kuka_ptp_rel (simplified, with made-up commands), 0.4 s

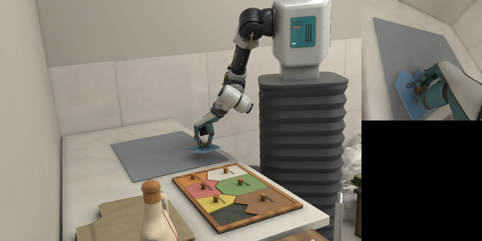R joints -40 16 131 -23 -102 108, 129 -381 71, 1 0 -100, -20 -98 0, 7, tips 15 34 124, 24 57 125, 6 55 125, -10 41 61, -21 40 55. Torso joints 434. Base. Camera 1309 -181 483, -94 -23 -25, -22 97 -8

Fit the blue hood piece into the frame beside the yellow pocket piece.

PTP_REL {A1 2.20, A2 -2.61, A3 0.71, A4 -3.17, A5 8.65, A6 -16.57}
GRIP(0.0)
SET_thumb({thumb_x 0.0, thumb_y 1.8, thumb_z 0.1})
